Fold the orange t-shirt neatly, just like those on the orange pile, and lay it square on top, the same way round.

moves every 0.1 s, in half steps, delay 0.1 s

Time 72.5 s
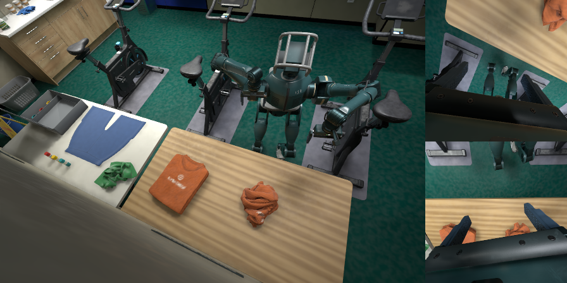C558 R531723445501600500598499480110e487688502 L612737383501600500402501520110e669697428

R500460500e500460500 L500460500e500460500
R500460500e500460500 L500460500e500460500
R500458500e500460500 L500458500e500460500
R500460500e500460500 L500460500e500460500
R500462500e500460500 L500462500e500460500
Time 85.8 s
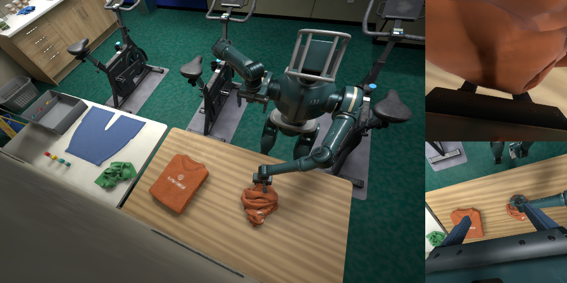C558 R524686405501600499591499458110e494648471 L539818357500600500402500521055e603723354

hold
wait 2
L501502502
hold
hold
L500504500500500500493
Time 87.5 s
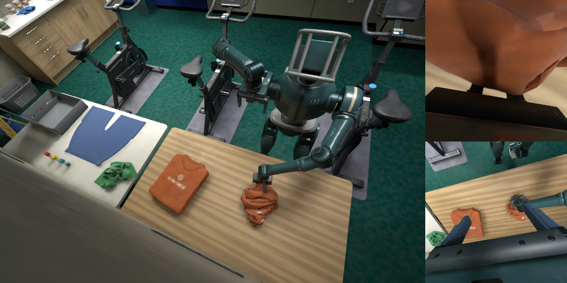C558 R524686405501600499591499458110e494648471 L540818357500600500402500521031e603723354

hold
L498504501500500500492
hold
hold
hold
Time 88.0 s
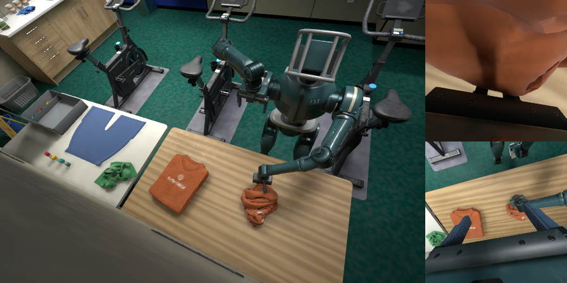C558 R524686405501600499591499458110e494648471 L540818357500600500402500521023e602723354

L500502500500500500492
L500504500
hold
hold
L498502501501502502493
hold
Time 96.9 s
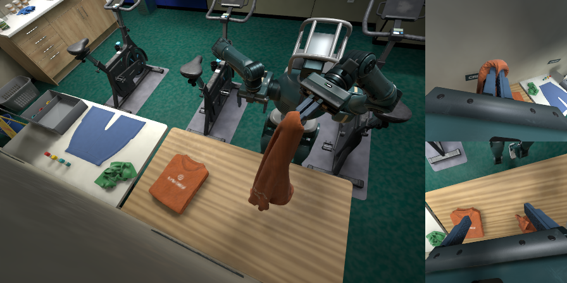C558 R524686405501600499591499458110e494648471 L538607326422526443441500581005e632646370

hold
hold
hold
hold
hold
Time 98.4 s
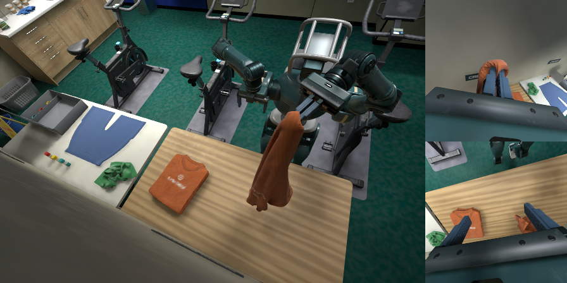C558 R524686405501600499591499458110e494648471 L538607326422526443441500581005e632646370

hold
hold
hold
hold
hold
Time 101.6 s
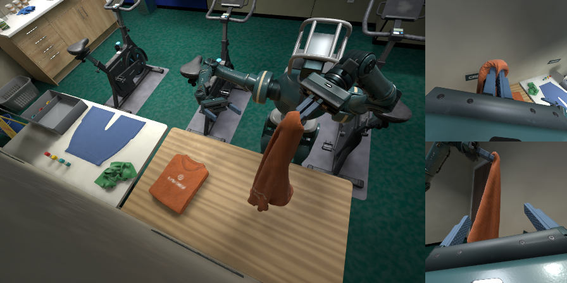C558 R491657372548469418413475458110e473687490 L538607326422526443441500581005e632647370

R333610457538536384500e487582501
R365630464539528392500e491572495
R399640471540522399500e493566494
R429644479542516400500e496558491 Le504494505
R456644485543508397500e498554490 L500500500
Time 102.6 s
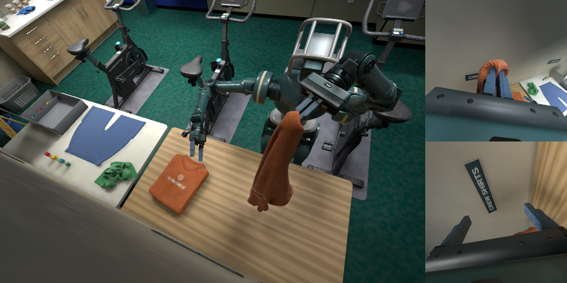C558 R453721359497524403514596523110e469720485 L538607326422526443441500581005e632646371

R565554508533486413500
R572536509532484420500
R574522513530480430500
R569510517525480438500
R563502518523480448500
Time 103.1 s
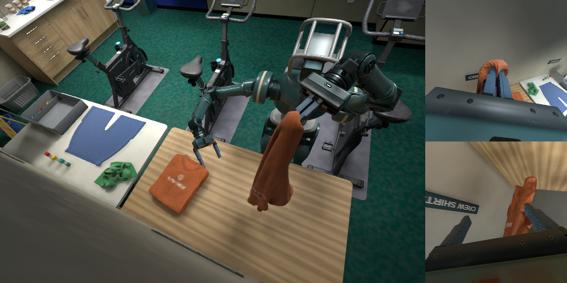C558 R472734362540540418571543556110e470729478 L538607326422526443441500581005e632646371

R557496518521480455500
R547492516518480463500
R538492516513484470500
R530492513510488478500
R520494511507490486500
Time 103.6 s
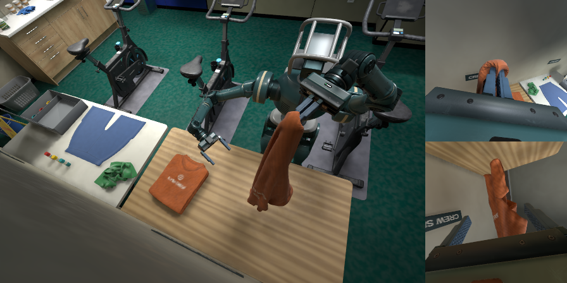C558 R486732366566533433570506572110e470733473 L538607326422526443441500581005e632646371

R511496506505494491500
hold
hold
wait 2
R499508494
R501520488501498502494
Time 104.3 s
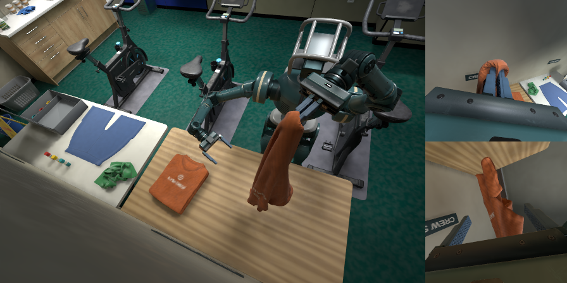C558 R488732367570531436567500574110e470734472 L538607326422526443441500581005e632646371

R504534480
R504544474502498504490
R504554470502498505500
R506560464504498505494
R508564464503498503500
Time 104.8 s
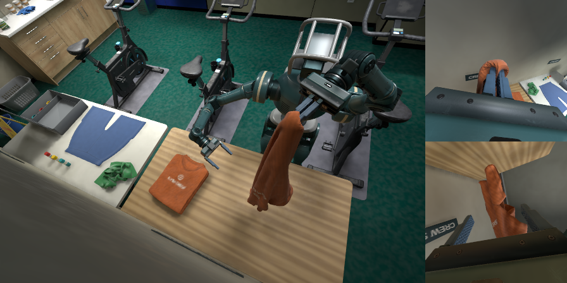C558 R489741361571534438566501575098e472739466 L538607326422526443441500581005e632646371

R506564464502498504495
R506564464504498505500
R506562464504498505495
R505556467502498505500
R505550472
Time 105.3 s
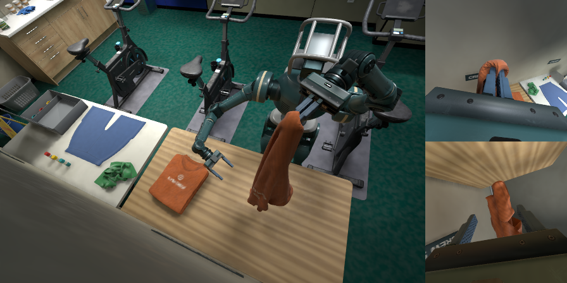C558 R491758352571538441564500577082e475746455 L538607326422526443441500581005e632646371

R503538479503500503500
R502526486
R501512493
R501504497
hold
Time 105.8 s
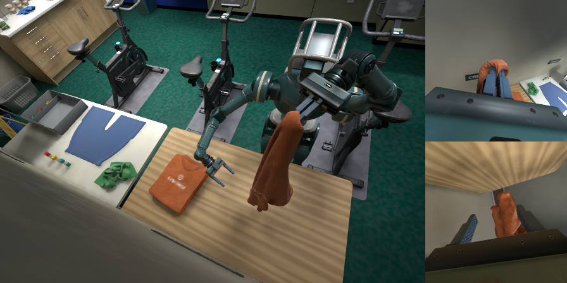C558 R492767346571541443563500578082e478749450 L538607326422526443441500581005e632646371

hold
hold
R502498510500504500497 L499502498500498500500
R507496521501508502500 L497504497
R515492533501512502500 L494506496498496501500
R521488541501516502500e486484575 L492510493498494501500
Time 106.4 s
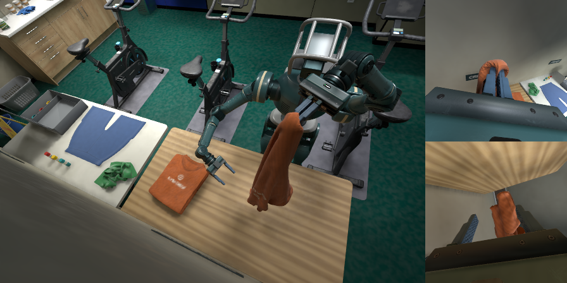C558 R493767349568542440566501575079e477749453 L538607326422526442440500580005e632646371

R528486547503522501500 L491512489498492501500
R532484551503524501496 L489514490498492501500
R533484549503524501500 L489516490500492500500
R533484544503524503500 L488516488500492500500
R533484538503524503500 L488516488499492503500
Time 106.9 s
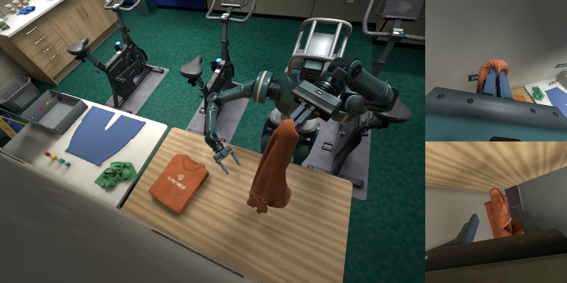C558 R500763362553544427581500559075e474741476 L535611323427525437435500576005e631646371

R530484532503524501496 L488516488498492501500
R528484523503526501500 L489514490498492501500
R524484515503526501500 L489514490498490501500
R523484507500524500500 L489514490498490501500
R523484498500524500500 L490514492498492501500
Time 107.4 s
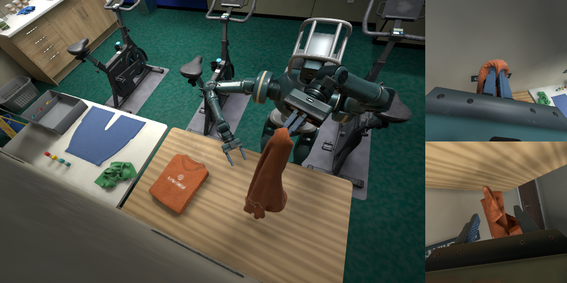C558 R507758369534547418592500538071e470724486 L532616319432524431429500570005e628647371

R527484492500526500500 L488516492498492501500
R529482487500528500500 L490516492498492501500
R532482483500528500500 L489516490500492500500
R537482481500528500500 L489516490499492503500
R546484479500528500500 L489516490499492503500
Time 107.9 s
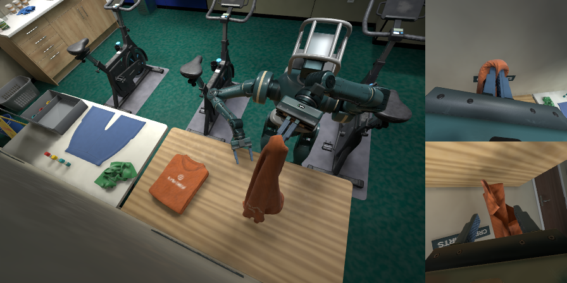C558 R516754366514547413599500516071e474738482 L529620317437523426424500565005e625648372

R553484476500526500500 L490516492498492501500
R557484472500526500500 L490516492498490501500
R562484472500526500500 L490518492498490501500
R566484470500526500500 L490516492498492501500
R569484469500526500500 L490516493498492501500
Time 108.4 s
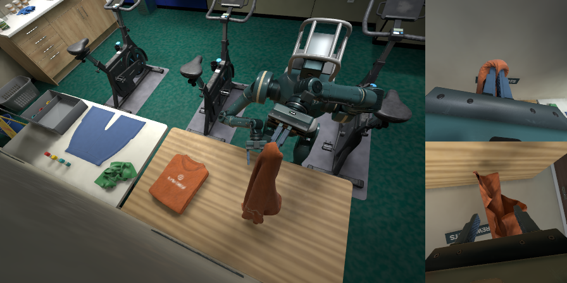C558 R532749359493547412600500492071e489764456 L525625314443521421419500558005e622649373

R566486470500524500500 L490514493498492501500
R558488474500520500500 L491512495500494500500
R546490479500516500500e555500433 L494508496500494500500
R533494485500510500500 L497506497
R516496493500504500500
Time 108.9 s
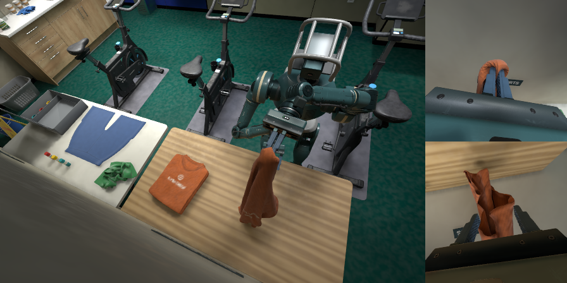C558 R547745352476546415596500473071e510771430 L523628313448521417415500553005e618650373

hold
L499498503
hold
hold
hold
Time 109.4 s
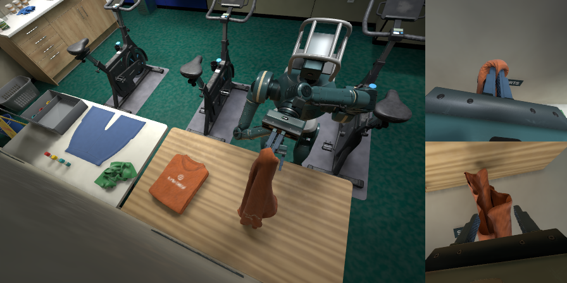C558 R548745352476546415596500472071e513770427 L523628313448521417415500553005e617650373

hold
hold
hold
hold
hold
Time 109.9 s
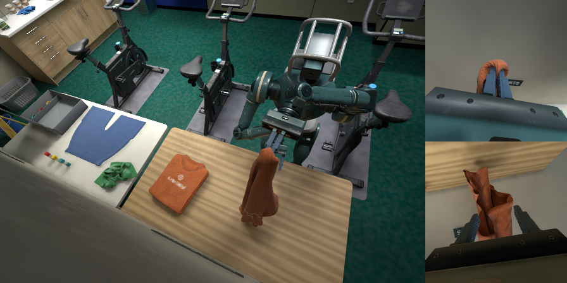C558 R548745352476546415596500473071e513770427 L523628313448521417415500553005e617650373

hold
hold
hold
hold
hold
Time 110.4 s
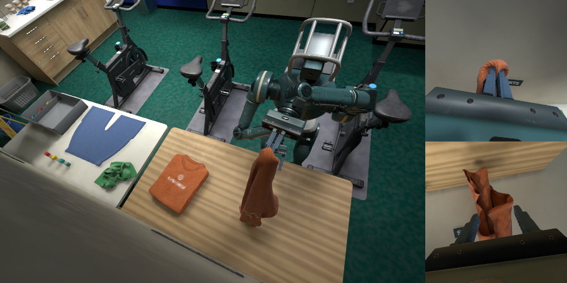C558 R548745352476546415596500473071e513770427 L523628313448521417415500553005e617650373

hold
hold
hold
hold
hold
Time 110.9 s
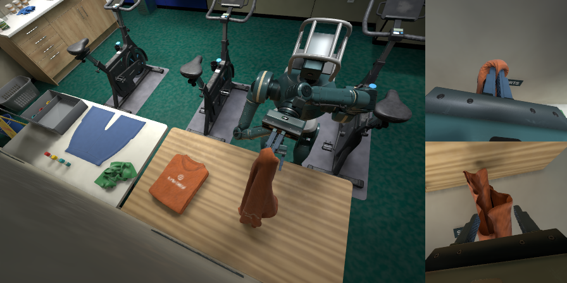C558 R548745352476546415596500473071e513770427 L523628313448521417415500553005e617650373

hold
hold
hold
hold
hold
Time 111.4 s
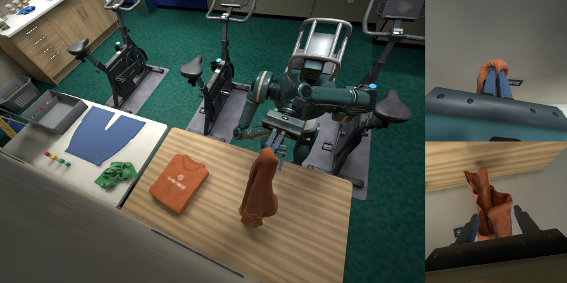C558 R548745352476546415596500473071e513770427 L523628313448521417415500553005e617650373

hold
hold
hold
hold
hold
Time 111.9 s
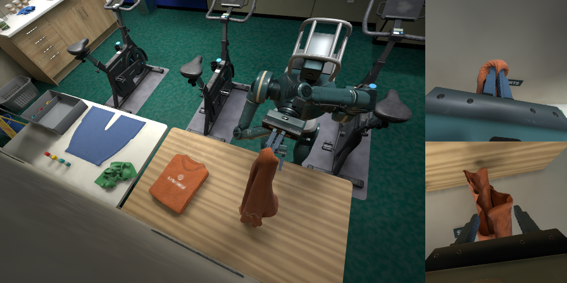C558 R548745352476546415596500473071e513770427 L523628313448521417415500553005e617650373

hold
hold
R504500494500504500500
R504500485500508500503
R506498475498514501500
R508498465496518502505
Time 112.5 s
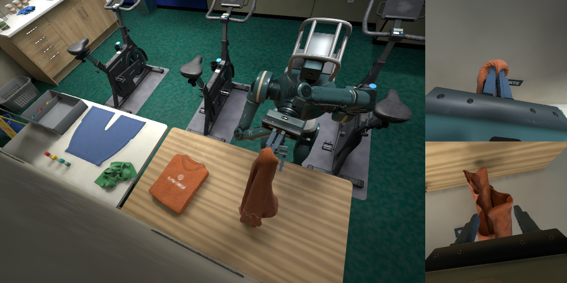C558 R549745351474546415596500471071e514770425 L523628313448521417415500553005e617650373

R511498457496522502500
R512496455497524503503
R512496455497524503500
R513496452496524502503
R513496452496524502500
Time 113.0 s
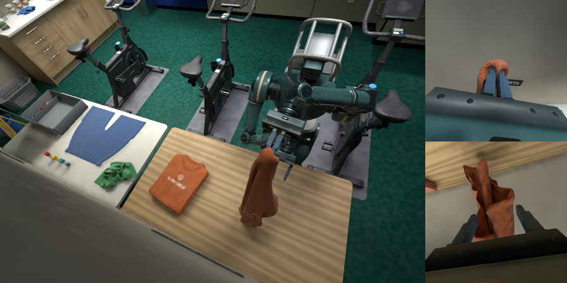C558 R552744339456543421587501451079e525767415 L523628313448521417415500553005e617650373

R514496454496524502503
R514496454496524502500
R515496456496524502500e544466460
R512496459496522502500
R510496465497518503503
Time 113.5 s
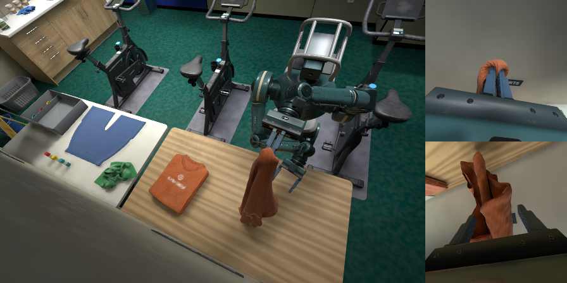C558 R556743326438540433574500432085e538759404 L523628313448521417415500553005e617650374

R510498474498514501500
R508498483498508501500
R503498492498504501500
R501500497
hold
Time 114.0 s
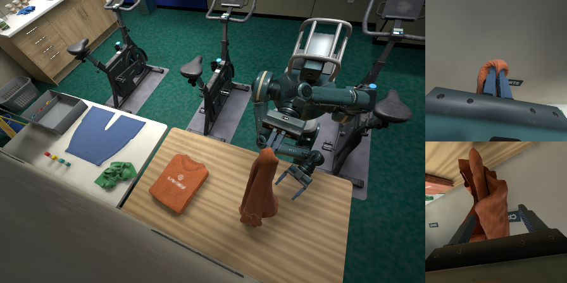C558 R558742320430537440565500424088e545754400 L523628313448521417415500553005e617650374

hold
R496502495
R491506491
R484510485
R480514480
R476518476
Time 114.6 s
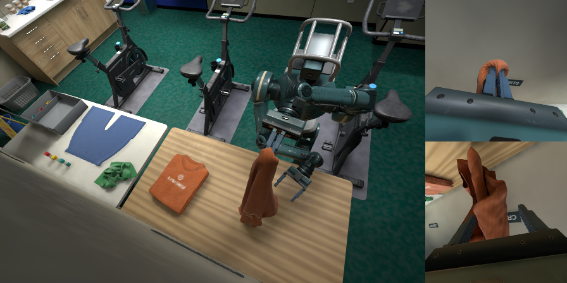C558 R556744318430537440565500424088e544754400 L523628313448521417415500553005e617650374

R473518475
R472518473
R474518472
R474518472
R472518473
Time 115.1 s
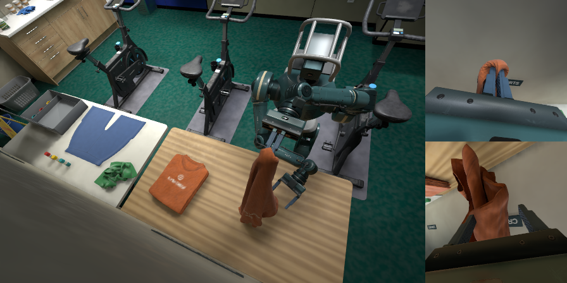C558 R549748311430537440565500424088e542754399 L523628313448521417415500553005e617650374

R476518476
R479516479
R484510483
R489506490
R494504496
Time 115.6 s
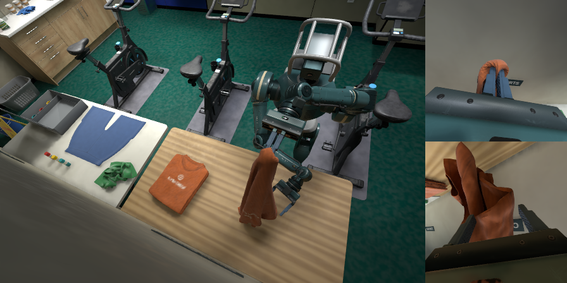C558 R543753305430537440565500424088e541752398 L523628313448521417415500553005e617650374

hold
R500500500
hold
hold
hold
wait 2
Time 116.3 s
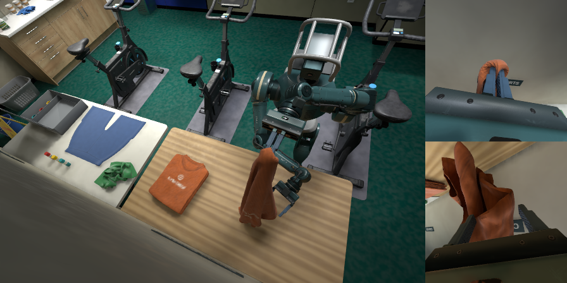C558 R542753304430537440565500424088e540752398 L523628313448521417415500553005e617650374

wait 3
R498504495500500500494
R494510492500500500484
R491514491
R491514491500500500482
R492510493
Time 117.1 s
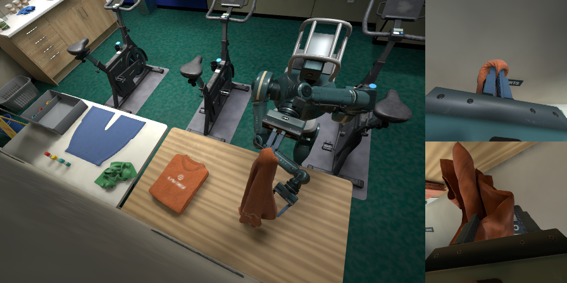C558 R541755302430537440565500424068e540752398 L523628313448521417415500553005e617650374

R495508494
R498504495
hold
hold
R500500500500500500490
